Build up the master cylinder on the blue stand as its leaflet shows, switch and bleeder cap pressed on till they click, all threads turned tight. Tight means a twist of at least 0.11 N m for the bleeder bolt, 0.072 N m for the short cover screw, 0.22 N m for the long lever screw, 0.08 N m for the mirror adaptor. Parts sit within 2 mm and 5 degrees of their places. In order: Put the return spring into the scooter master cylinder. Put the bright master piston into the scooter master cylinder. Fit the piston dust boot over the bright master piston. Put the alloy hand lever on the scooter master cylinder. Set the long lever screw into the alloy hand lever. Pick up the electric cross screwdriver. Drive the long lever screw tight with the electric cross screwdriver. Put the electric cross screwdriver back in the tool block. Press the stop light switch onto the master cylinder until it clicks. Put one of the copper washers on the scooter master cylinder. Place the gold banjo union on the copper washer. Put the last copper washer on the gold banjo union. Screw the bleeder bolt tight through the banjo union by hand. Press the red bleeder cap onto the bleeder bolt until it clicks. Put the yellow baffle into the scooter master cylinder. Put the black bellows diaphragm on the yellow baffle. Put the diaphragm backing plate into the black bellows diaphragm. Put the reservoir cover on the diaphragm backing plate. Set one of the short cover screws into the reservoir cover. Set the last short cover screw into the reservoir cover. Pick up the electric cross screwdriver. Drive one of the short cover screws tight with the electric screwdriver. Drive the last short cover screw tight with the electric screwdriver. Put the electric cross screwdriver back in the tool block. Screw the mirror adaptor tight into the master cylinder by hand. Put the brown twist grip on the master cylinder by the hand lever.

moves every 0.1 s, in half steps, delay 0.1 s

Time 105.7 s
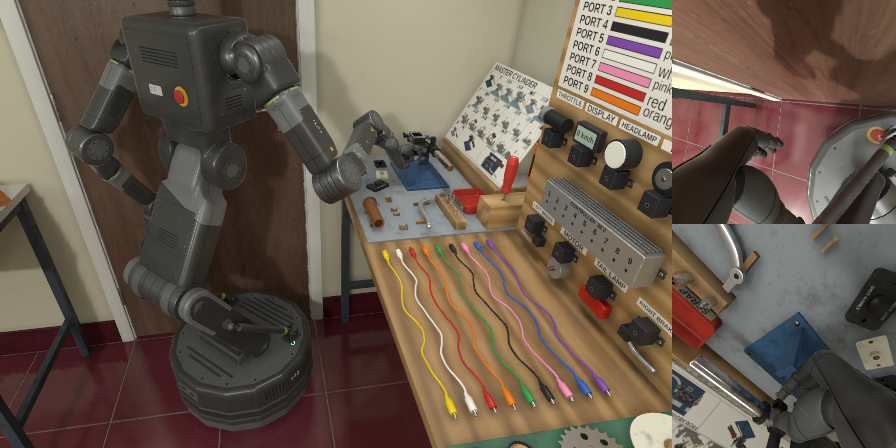C531 R567637579593507536493600501002t515534625i516560626m506542566r491539558l479539554e499616493 L346734570538583459571445455096t515512623i521394624m504394625r487393622l472396602e326612544

R497496517504484503500
R497498517503486501500
R497498517
R497498517
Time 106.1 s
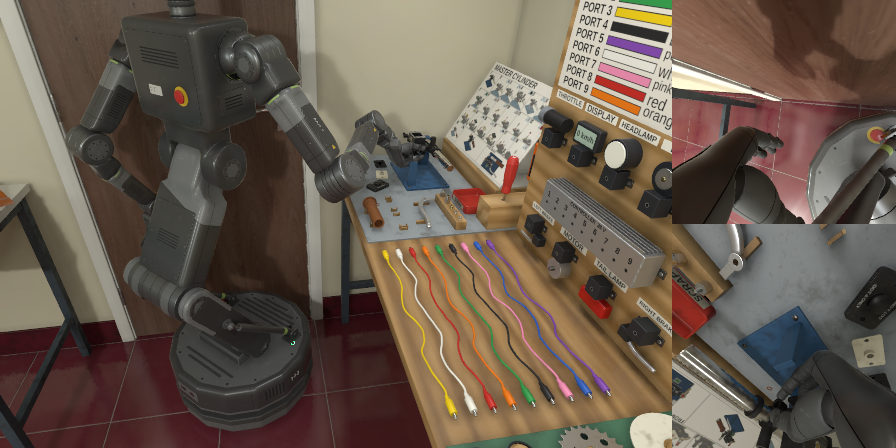C531 R567636582589507545492600502002t515534625i516560626m506542566r491539558l479539554e501614492 L346734570538583459571445455096t515512623i521394624m504394625r487393622l472396602e326612544

R497498517
R498498514
Re494506505
hold
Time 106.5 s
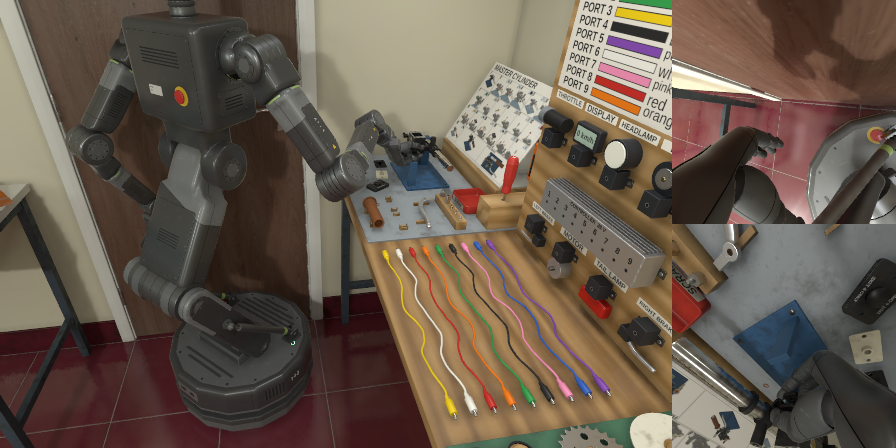C531 R566636584589507545492600502002t515534625i516560626m506542566r491539558l479539554e501615494 L346734570538583459571445455096t515512623i521394624m504394625r487393622l472396602e326612544

hold
R499498503500498500500
hold
hold
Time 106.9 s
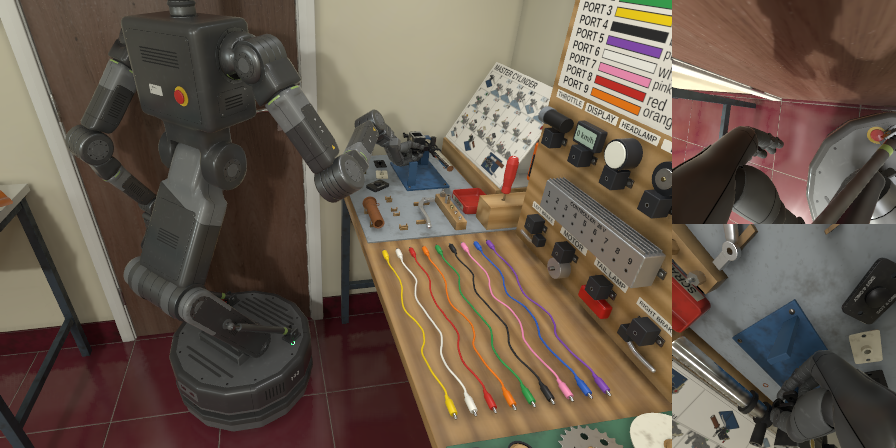C531 R566636584589507546491600502002t515534625i516560626m506542566r491539558l479539554e500615493 L346734570538583459571445455096t515512623i521394624m504394625r487393622l472396602e326612544

hold
R499498507
R498498514
R497498517m500499499r499499500l500499501
R497498517
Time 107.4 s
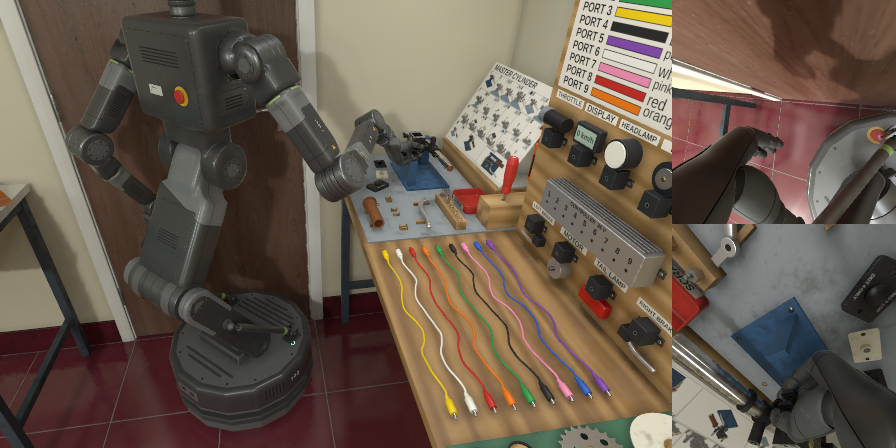C531 R566636585589507546492600502002t515534625i516560626m506542566r490539559l479538554e500615495 L346734570538583459571445455096t515512623i521394624m504394625r487393622l472396602e326612544

R498500514
R497500513m500499499
hold
R498498505i500497499
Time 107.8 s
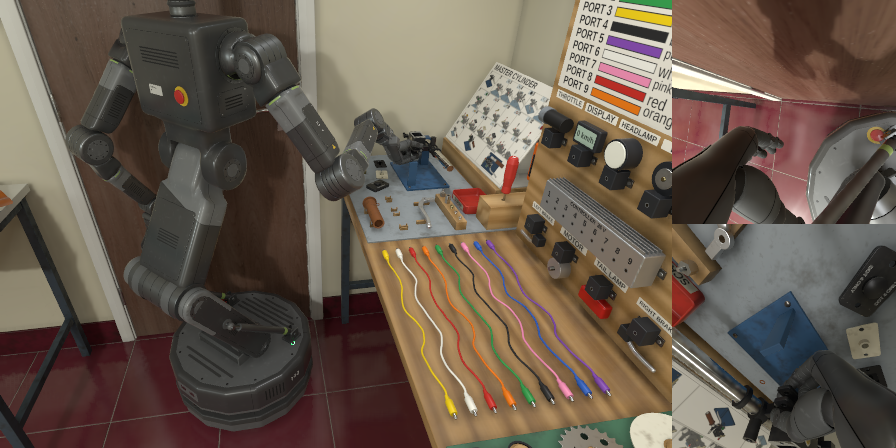C531 R566636587589507546492600502001t515534625i516560626m506541565r490538559l479538554e500616497 L346734570538583459571445455096t515512623i521394624m504394625r487393622l472396602e326612544

hold
hold
Rt500502500i500498500
Rt500499500i500499500
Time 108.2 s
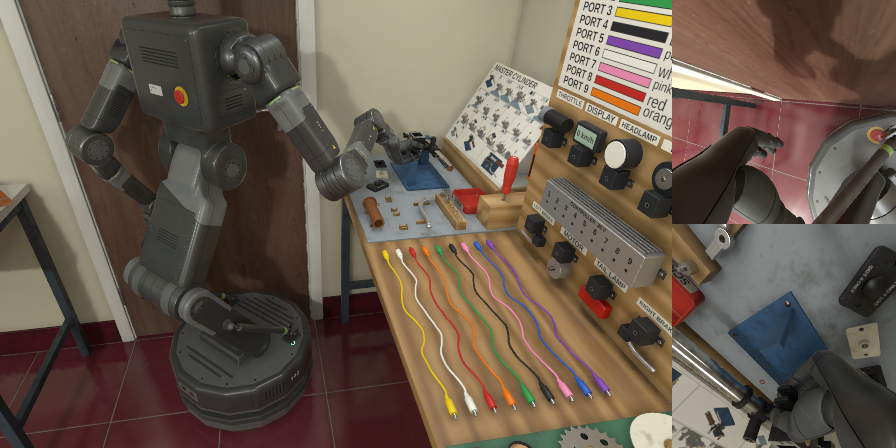C531 R566636587589507546492600502001t515535624i516561626m506540564r490538559l479538554e500616497 L346734570538583459571445455096t515512623i521394624m504394625r487393622l472396602e326612544

Ri500501500
Rt500498500
Rt500498500i500502500
Rt500497500i500503500
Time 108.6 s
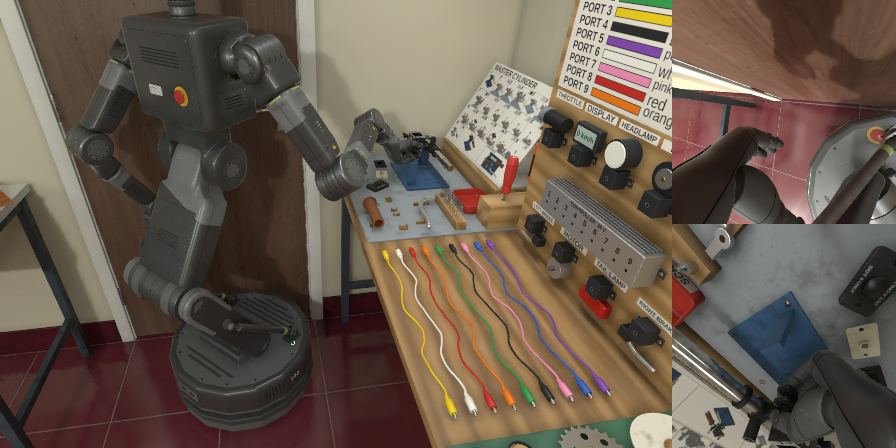C531 R566636587589507546492600502004t515532625i516562626m506540564r490538559l479538554e501616497 L346734570538583459571445455096t515512623i521394624m504394625r487393622l472396602e326612544

Rt500492500i499508499m500500502r500501503l500500501
Rt500490500i499510499m500502505r501501504l500501503
Rm501501505r501501505l501500503
Ri500503500m500501505r500502507
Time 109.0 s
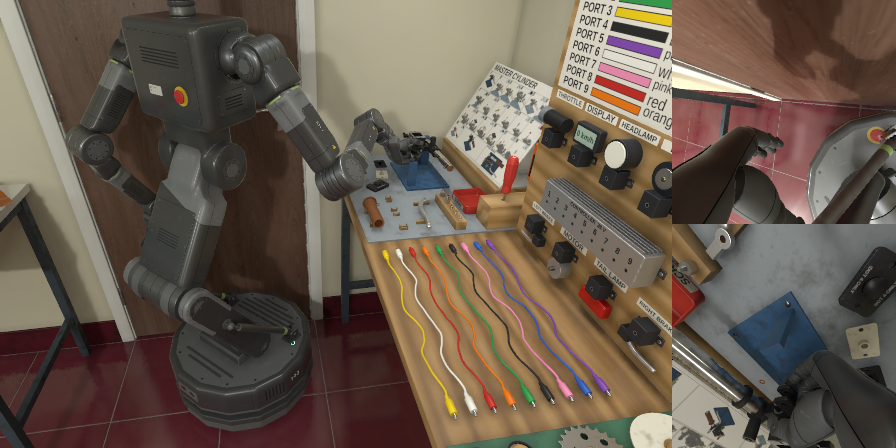C531 R566636587589507546492600502017t515524625i515571626m506541568r490538562l479538556e501616497 L346734570538583459571445455096t515512623i521394624m504394625r487393622l472396602e326612544

Rm500502505r500502506l500500501
Rm500502504l500501501
R498500505m500501502r500502503
R496500500m500501501l500501501
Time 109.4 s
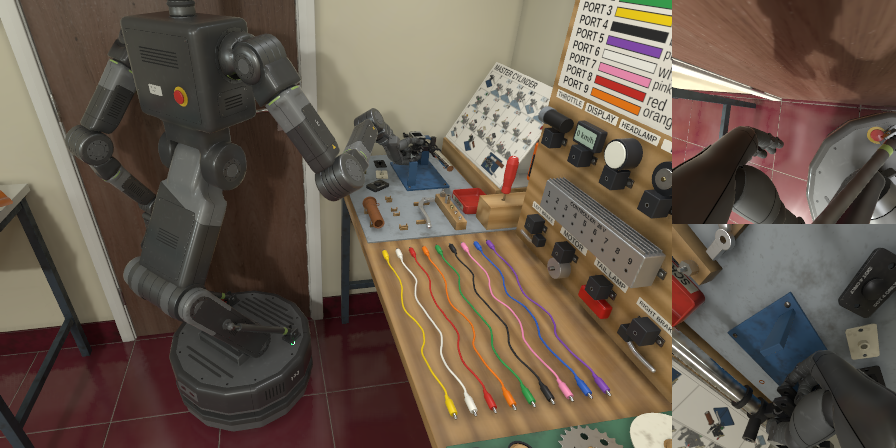C531 R566636587588507546492600502022t515522625i515573626m506543573r490540567l479538558e501616496 L346734570538583459571445455096t515512623i521394624m504394625r487393622l472396602e326612544

R495500494r499502502
R497498486l500500501
R501498475500504500500m500500501r500500499l500500501
R504500469
